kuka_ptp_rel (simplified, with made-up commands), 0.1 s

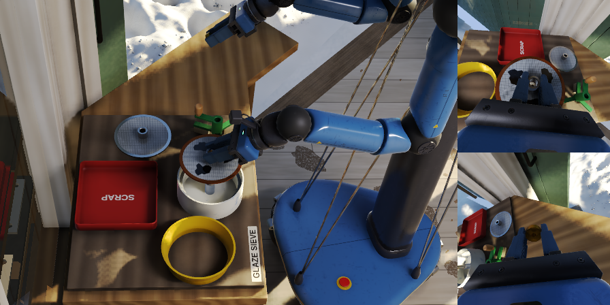R joints 6 -24 131 1 -55 -162, 455 -251 163, 78 -6 -62, -28 -93 -26, 31. L joints -2 -7 119 17 -63 159, 542 141 170, 72 -29 -63, -37 -93 0, 23. Torso joints 769. Camera 831 1218 1507, -19 -61 -77, -97 23 6

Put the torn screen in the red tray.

R: PTP_REL {A1 0.05, A2 0.02, A3 -0.02, A4 0.06, A5 -0.01, A6 -0.05}
R: GRIP(0.0)
L: PTP_REL {A1 -0.30, A2 2.98, A3 -1.61, A4 -0.41, A5 -1.24, A6 0.70}
L: GRIP(0.3)
